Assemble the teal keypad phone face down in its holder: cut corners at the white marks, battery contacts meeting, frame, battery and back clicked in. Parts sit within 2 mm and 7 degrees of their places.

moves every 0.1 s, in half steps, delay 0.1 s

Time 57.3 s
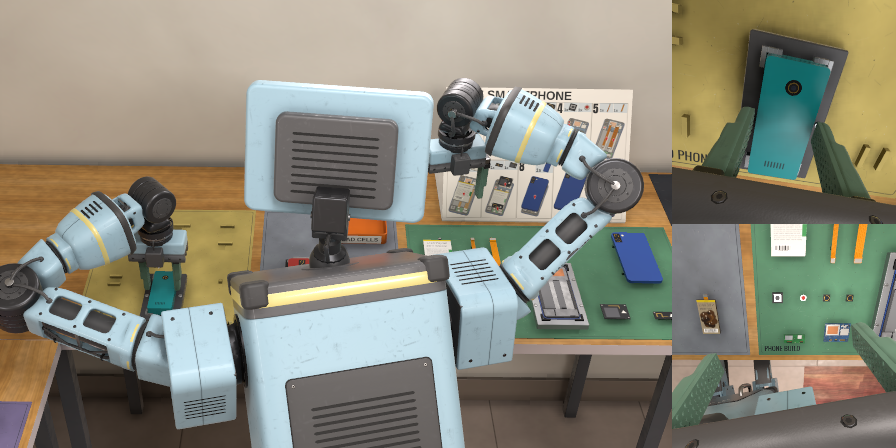C539 R561787626500600500597500523110e627752591 L419835615500600500600500498043e366794561

hold
hold
L500502500
L500506500
L500512500
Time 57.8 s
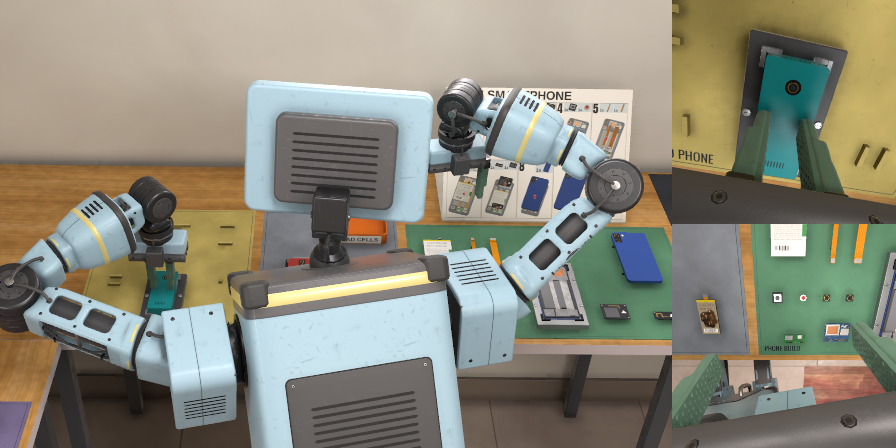C539 R561787626500600500597500523110e627752591 L419835615500600500600500498024e366794561

L500516500
L500520500
L500526500
L500532500
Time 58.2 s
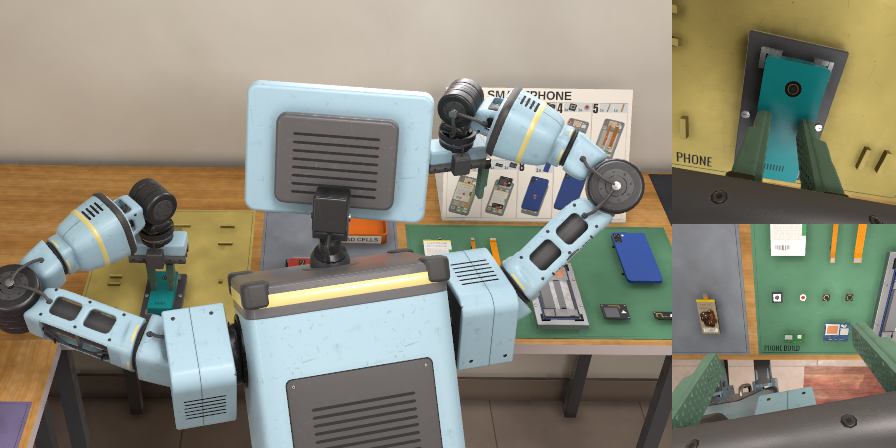C539 R561787626500600500597500523110e627752591 L419836615499600501600501498024e366795561

L499536498
L499538498
hold
hold
L500516500
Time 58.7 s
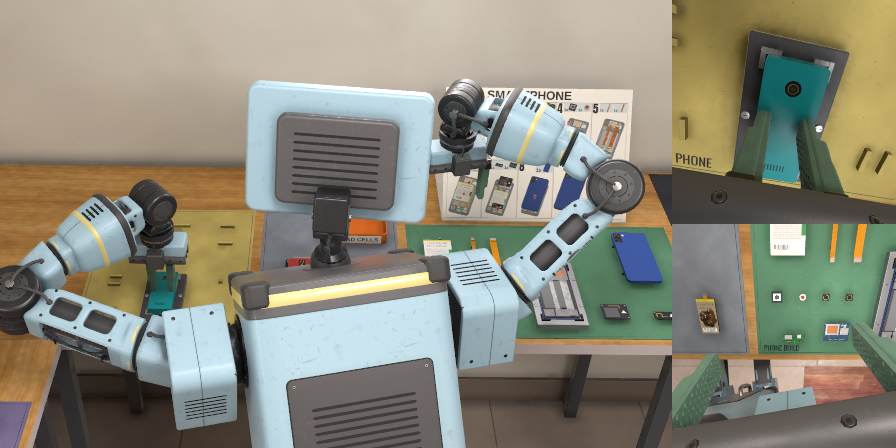C539 R561787626500600500597500523110e627752591 L419836615499600501600501498024e366795561

L500496500
L500474497
L499452496502500499540
L501440487500500500540
